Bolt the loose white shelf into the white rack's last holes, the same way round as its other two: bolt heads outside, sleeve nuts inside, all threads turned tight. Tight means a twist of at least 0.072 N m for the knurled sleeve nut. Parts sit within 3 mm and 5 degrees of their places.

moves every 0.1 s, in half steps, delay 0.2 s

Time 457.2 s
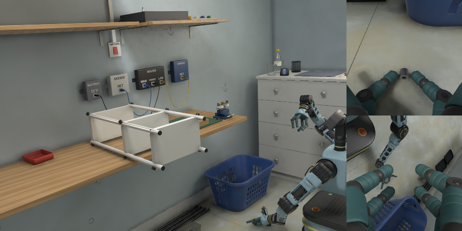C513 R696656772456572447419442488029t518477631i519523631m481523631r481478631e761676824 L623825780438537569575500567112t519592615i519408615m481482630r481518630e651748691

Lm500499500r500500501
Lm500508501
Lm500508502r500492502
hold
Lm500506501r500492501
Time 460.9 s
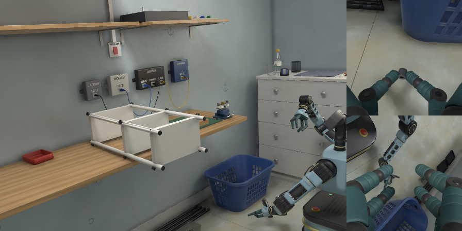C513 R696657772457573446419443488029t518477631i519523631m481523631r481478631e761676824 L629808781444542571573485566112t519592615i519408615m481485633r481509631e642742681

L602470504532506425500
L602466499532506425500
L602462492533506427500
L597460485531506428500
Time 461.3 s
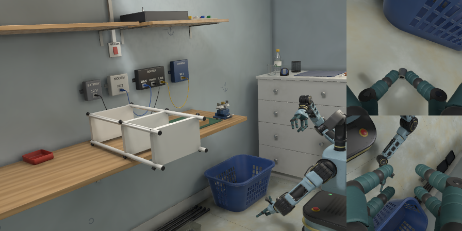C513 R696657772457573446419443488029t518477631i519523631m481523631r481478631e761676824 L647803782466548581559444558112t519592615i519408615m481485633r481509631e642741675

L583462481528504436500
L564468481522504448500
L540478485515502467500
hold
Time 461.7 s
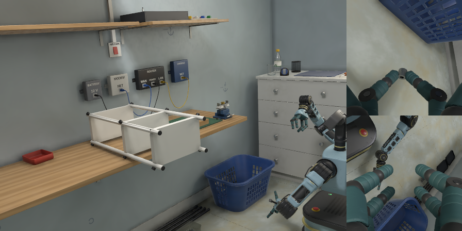C513 R696657772457573446419443488029t518477631i519523631m481523631r481478631e761676824 L660798779484545588537420548112t519592615i519408615m481484633r481509631e643742667

hold
hold
hold
hold
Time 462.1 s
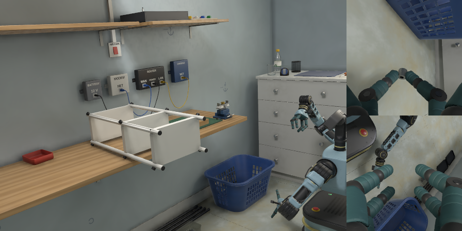C513 R696657772457573446419443488029t518477631i519523631m481523631r481478631e761676824 L661797779486544589533418546112t519592615i519408615m481484633r481509631e643742665

R502496499 L500496500
R502488499e500490500 L500488500e497486503
R502478499e500480500 L500478500e497476503
R500468497e500470500 L500468500e498464501
R500460497e500460500 L502460499e500458500
R500450500e500452500 L502450499e500450500
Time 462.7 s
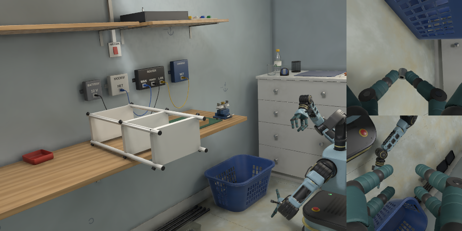C513 R696654772457573446419443487029t518477631i519523631m481523631r481478631e761673824 L661794779486544589533418546112t519592615i519408615m481484633r481509631e643739665

R500440500e499444498 L502440499e497442500
R502430499e495436497 L500430500e494436499
R502430499e496436498 L500430500e496436498
R502432499e496436498 L500432500e497436500
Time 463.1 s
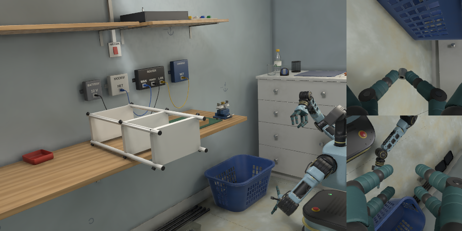C513 R695646772457573446419443487029t518477631i519523631m481523631r481478631e760665824 L662786779486544589533418546112t519592615i519408615m481484633r481509631e642731665

R502438499e500440500 L500436500e500438500
R502440499e500440500 L500438500e500440500
R502440499e500442500 L500440500e500440500
R500438500e500440500 L500438500e500440500
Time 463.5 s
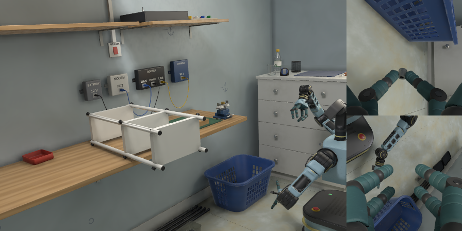C513 R696636772457573446419443487029t518477631i519523631m481523631r481478631e760655824 L661776779486544589533418546112t519592615i519408615m481484633r481509631e642721665

R502438499e500440500 L500438500e500440500
R502440499e500440500 L500440500e500440500
R502442499e501444502 L500442500e500442500
R502440499e500442500 L500440500e500442500
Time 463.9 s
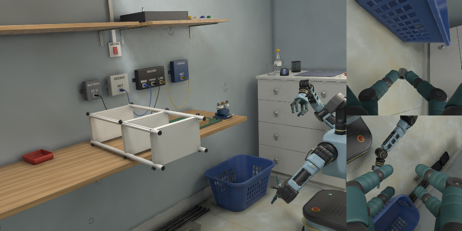C513 R696626772457573446419443487029t518477631i519523631m481523631r481478631e760646824 L661766779486544589533418546112t519592615i519408615m481484633r481509631e642712665

R500442497e500442500 L500440500e500442500
R500442497e500442500 L500440500e500442500
R500444497e500444500 L500444500e500442500
R502440499e500444500 L502440499e500442500
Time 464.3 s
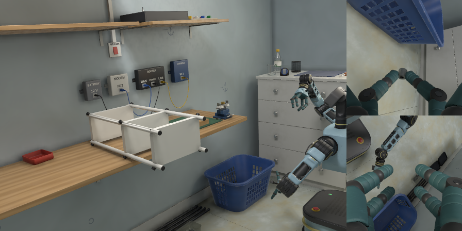C513 R695618772457573446419443488029t518477631i519523631m481523631r481478631e760637824 L661759779486544589533418546112t519592615i519408615m481484633r481509631e642703665

R502440499e500444500 L502442499e500442500
R502442499e500444500 L502442499e500442500
R502440499e500444500 L500440500e500442500
R502442499e500444500 L500442500e500442500
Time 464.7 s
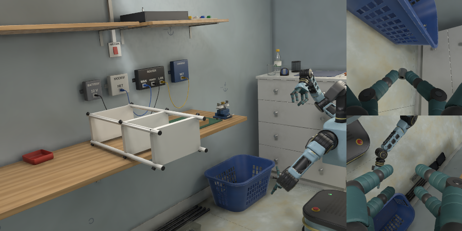C513 R695608772457573446419443488029t518477631i519523631m481523631r481478631e760628824 L661749779486544589533418546112t519592615i519408615m481484633r481509631e642694665

R502440499e500442500 L500440500e500442500
R502444499e501444502 L500444500e500442500
R502444499e501444502 L500442500e500442500
R502440499e500442500 L502440499e500442500
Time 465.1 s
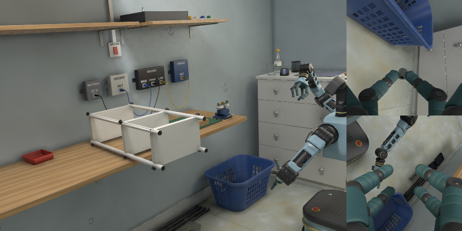C513 R695601772457573446419443487029t518477631i519523631m481523631r481478631e760619824 L661741779486544589533418546112t519592615i519408615m481484633r481509631e642685665

R502440499e498442501 L502440499e500442500
R502440499e497442500 L502440499e500440500
R502442499e500442500 L500440500e500440500
R502440499e500442500 L500440500e500440500
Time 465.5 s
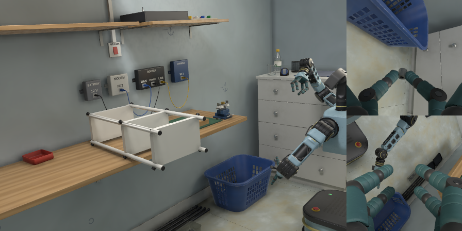C513 R696591772457573446419443487029t518477631i519523631m481523631r481478631e760610824 L661731779486544589533418546112t519592615i519408615m481484633r481509631e642676665

R500440500e500442500 L500440500e500440500
R502440499e500442500 L500440500e500440500
R502444499e501444502 L502442499e502442499
R502450499e503448503 L502448499e504446499
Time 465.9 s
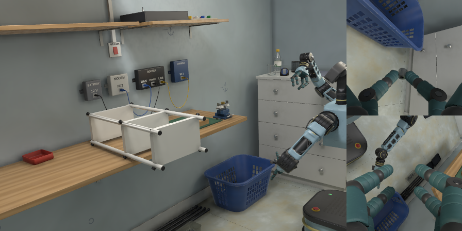C513 R695583772457573446419443487029t518477631i519523631m481523631r481478631e760601824 L661723779486544589533418546112t519592615i519408615m481484633r481509631e642667665

R502458499e504456505 L502458499e506454501
R502468499e503466503 L500470500e504464502
R502480499 L500480500
hold
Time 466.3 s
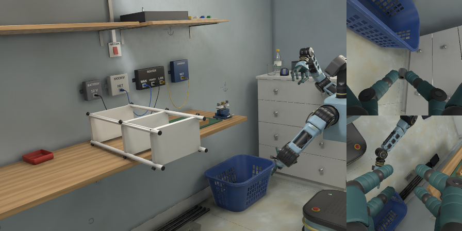C513 R695575772457573446419443488029t518477631i519523631m481523631r481478631e761594824 L661715779486544589533418546112t519592615i519408615m481484633r481509631e643660665

L502494499
hold
hold
hold
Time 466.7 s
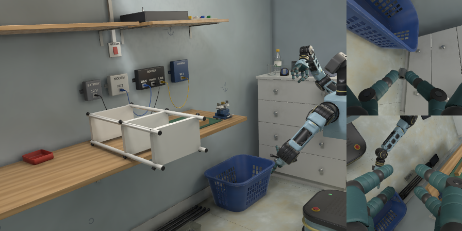C513 R695574772457573446419443488029t518477631i519523631m481523631r481478631e761593824 L661714779486544589533418546112t519592615i519408615m481484633r481509631e643658665

B500502499
B500507499
R500498497 B500513498
B499518497
B499523495
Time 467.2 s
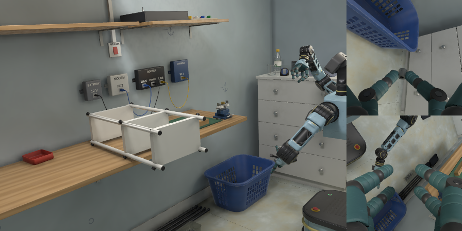C513 R694574770457573446419443488029t518477631i519523631m481523631r481478631e759593823 L659714777487544589534418546112t519592615i519408615m481484633r481509631e641658664

B499528494
B500533493
B499538493
B499542492
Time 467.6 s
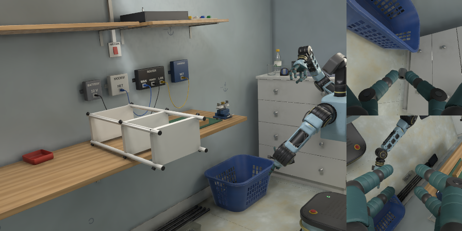C513 R688574763456573447418443489029t518477631i519523631m481523631r481478631e754593814 L654714771488544589534418545112t519592615i519408615m481484633r481509631e633658657

B499546491
B499551490
B499555489
B499559488
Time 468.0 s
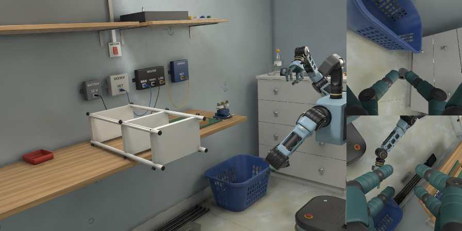C513 R675574749455573448418443492029t518477631i519523631m481523631r481478631e744593801 L641714758490544589536418544112t519592615i519408615m481484633r481509631e619658647

B499562488
B499565487
B499568486
B499571486
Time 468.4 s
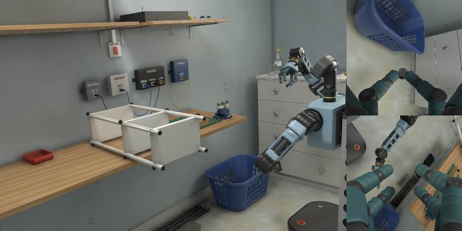C513 R659573733453573450418443494029t518477631i519523631m481523631r481478631e730593782 L625714743494544590537418543112t519592615i519408615m481484633r481509631e600658633

B499574486
B499575485
B499577485
B499578485
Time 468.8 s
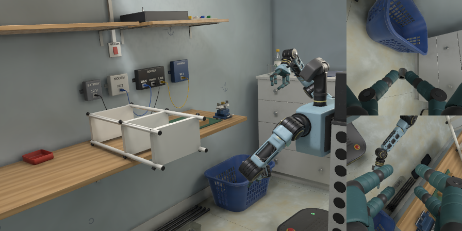C513 R641573717451573452418443497029t518477631i519523631m481523631r481478631e712593761 L608714728497544590539418542112t519592615i519408615m481484633r481509631e576658617

B499579484
B499580484
B498580484
B498580484
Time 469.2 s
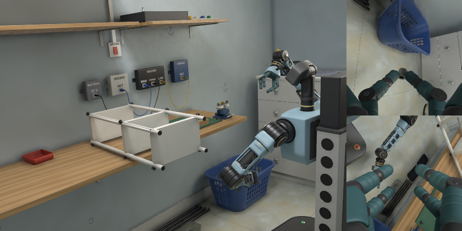C513 R620573698449573454418443501029t518477631i519523631m481523631r481478631e693593740 L587714711501544590540418540112t519592615i519408615m481484633r481509631e550658602

B499579484
B499578485
B499577485
B499576485
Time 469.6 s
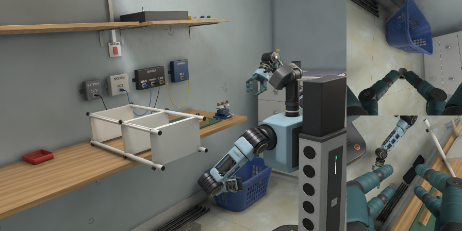C513 R597573680447573456418443505029t518477631i519523631m481523631r481478631e672593718 L565714694505544590542418538112t519592615i519408615m481484633r481509631e523658587

B499574485
B499572486
B499569486
B499567487
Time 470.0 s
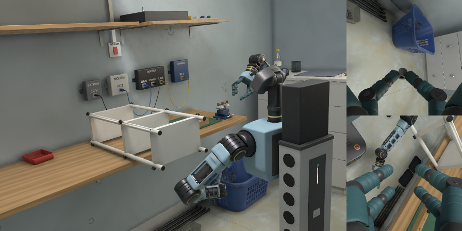C513 R572573663445573459418443509029t518477631i519523631m481523631r481478631e651593700 L541714678509544589544418536112t519592615i519408615m481484633r481509631e497658575

B499563488
B499560488
B499556489
B499553489
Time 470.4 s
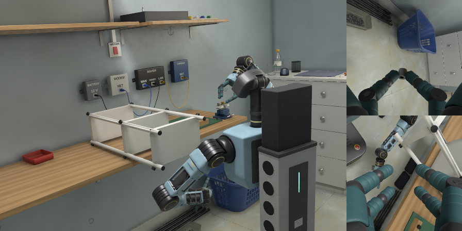C513 R555573652444573461418443511029t518477631i519523631m481523631r481478631e633593684 L525714668512544589545418534112t519592615i519408615m481484633r481509631e475658565

B499548491
B499544491
B499539492
B499534493
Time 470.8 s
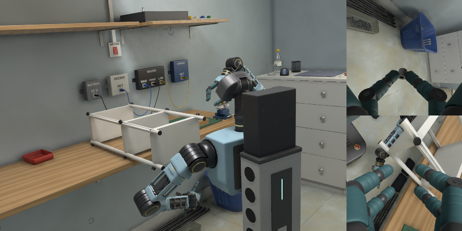C513 R540573642443573462419443513029t518477631i519523631m481523631r481478631e618593672 L510714660515544589546418533112t519592615i519408615m481484633r481509631e457658558

B499529494
B499525495
B500520496
B500514498
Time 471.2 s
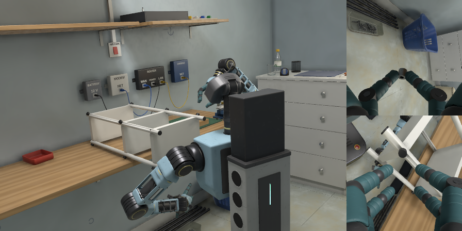C513 R530573637442573463419443515029t518477631i519523631m481523631r481478631e609593665 L501714655516544588546418532112t519592615i519408615m481484633r481509631e446658553

B500509499
hold
hold
hold
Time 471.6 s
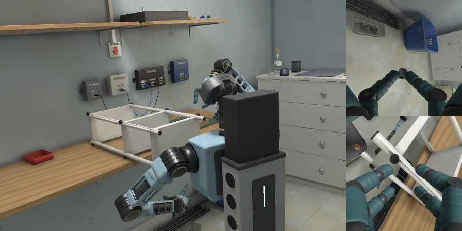C513 R527573635442573464419443515029t518477631i519523631m481523631r481478631e606593663 L497714653517544588547418532112t519592615i519408615m481484633r481509631e442658552

hold
hold
hold
R503518497499496496500 L514488504504502489500
R505538496496492493500 L529474510510504474500
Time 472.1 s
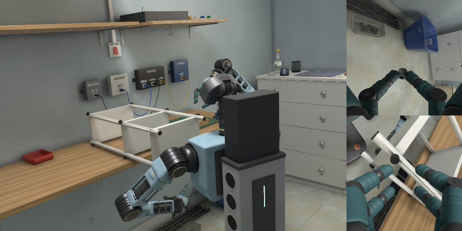C513 R527573635442573464419443515029t518477631i519523631m481523631r481478631e606593663 L497714653517544588547418532112t519592615i519408615m481484633r481509631e442658552

R497550490496492493500 L550448516517506455500
R488548482 L562424522523506440500
R485532481 L565400519524504428500
L560382513526502424500
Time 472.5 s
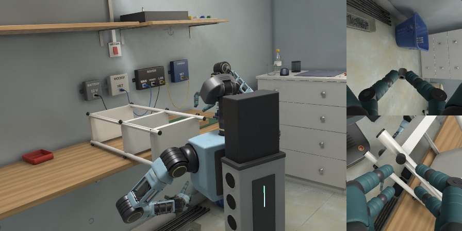C513 R527580634446574461417446513029t518477631i519523631m481523631r481478631e606596664 L504707655526534590531408526112t519592615i519408615m481484633r481509631e445661550

L543370506526498424500
R500502497 L530368499525496430500
L515378493523496440500e615558419
L504388486522498448500
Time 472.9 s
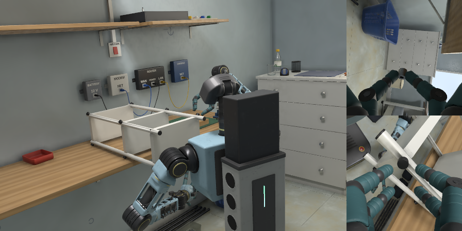C513 R525582633446574460417446513029t518477631i519523631m481523631r481478631e606597664 L513686657535507593488401512112t519592615i519408615m481484633r481509631e454669542

L489394478526500450500e712556409
L475394466533504449500
L460396448543510449500
L449400431555518450500
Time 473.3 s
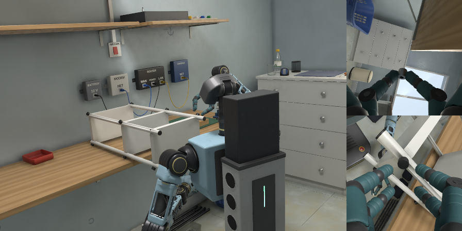C513 R526582633446574460417446513029t518477631i519523631m481523631r481478631e606597664 L513671655536489593465406502112t519592615i519408615m481484633r481509631e478677529

L443408415563526454500
L441418403569532461500
L443426389573534469500
L446430381573536476500
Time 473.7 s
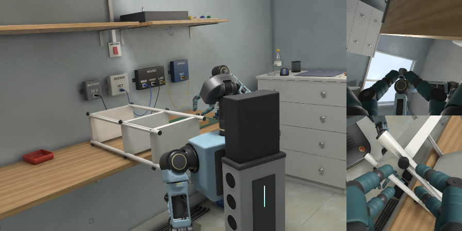C513 R526582633446574460417446513029t518477631i519523631m481523631r481478631e606597664 L504655641541451577440422482112t519592615i519408615m481484633r481509631e496677524

L452426384567530484500
L459418396556522493500
L462406420540508498500
L466394443527498501500
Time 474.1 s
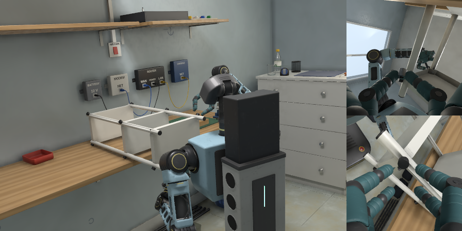C513 R526582633446574460417446513029t518477631i519523631m481523631r481478631e606597664 L497643624545426550430436469112t519592615i519408615m481484633r481509631e496677524

L466384458518490503500
L468380467514486504500
L470380470511484504500
L474384475513484503500
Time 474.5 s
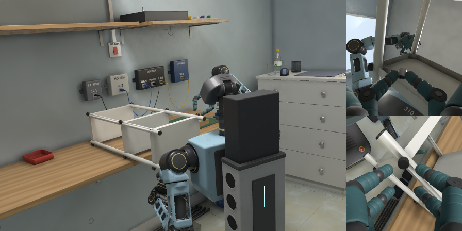C513 R526582633446574460417446513029t518477631i519523631m481523631r481478631e606597664 L492628618545423545432437461112t519592615i519408615m481484633r481509631e494676522

L490394485517488502500
L507406496523494499500
L525420508527500498500
L537428516529504497500
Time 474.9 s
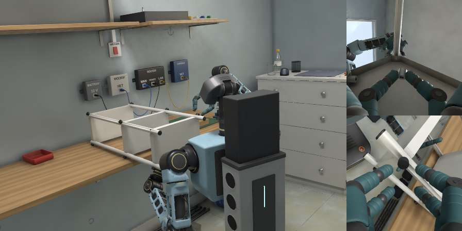C513 R526582633446574460417446513029t518477631i519523631m481523631r481478631e606597664 L490611615544421542436439452112t519592615i519408615m481484633r481509631e493677524

L545436520530506499500
L547440523530508502500
L551450521520510512500
L552458519510514525500
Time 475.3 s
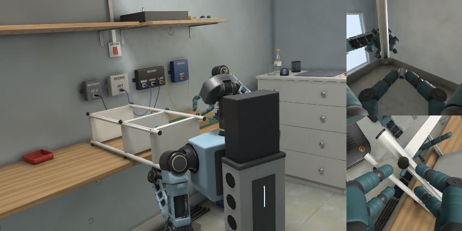C513 R526582633446574460417446513029t518477631i519523631m481523631r481478631e606597664 L496601618544415528434448445112t519592615i519408615m481484633r481509631e493680537

L554470518497516541500
L555480517488518554500
L548488515483516558500
L539494510482512551500
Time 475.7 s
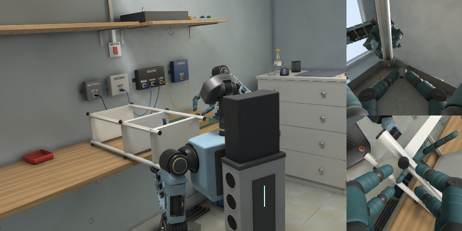C513 R526582633446574460417446513029t518477631i519523631m481523631r481478631e606597664 L504595621559422521439439449112t519592615i519408615m481484633r481508631e483680547

L524498507487508534500
hold
L506500501
hold
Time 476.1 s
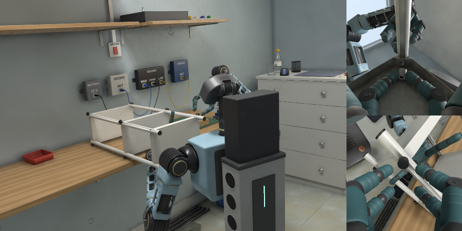C513 R526582633446574460417446513029t518477631i519523631m481523631r481478631e606597664 L510595623576440522452423457112t519592615i519408615m481484633r481509631e468676551

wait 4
L502500496
hold
hold
hold
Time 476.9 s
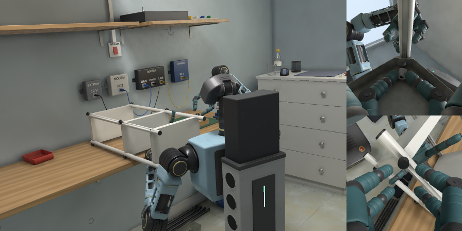C513 R526582633446574460417446513029t518477631i519523631m481523631r481478631e606597664 L510595623577440522452423458112t519592615i519408615m481484633r481509631e467676550

hold
R495506494t500503499i500496499m500495499r500504499 L502496499
R491512489t500507498i500489497m500489497r500510497 L503496497
R489516486t500503500i500495499m500495499r500504499 L504494499501500502500
R490516488t500499501i500501501m500502501r500498501 L507492499501502502500
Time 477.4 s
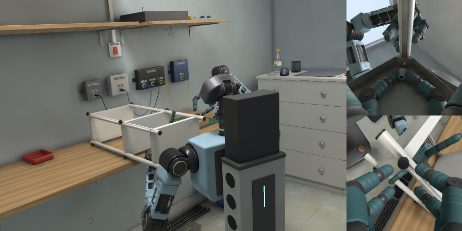C513 R525583632446574460417446513023t519480630i519520631m481519631r481481630e606597664 L510595623577440522452423458112t519592615i519408615m481484633r481509631e467676550

R491512489m500505501 L508490501
R494510492i500504501 L508490501501502502500
R495506494 L508492501
L506494501
